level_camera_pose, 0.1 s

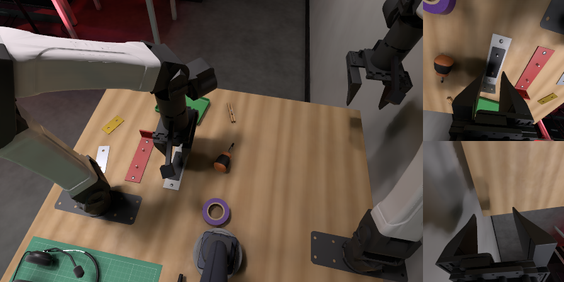R 384 479 400, 0 100 -1, -99 0 15, 75. L -81 544 280, 1 100 0, -99 1 16, 35. Camera 1396, 1 86 52, 100 -1 0
R596620350500600499401500515075 L480636320501600500401501516035

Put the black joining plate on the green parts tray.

L480637320501600499401501516035
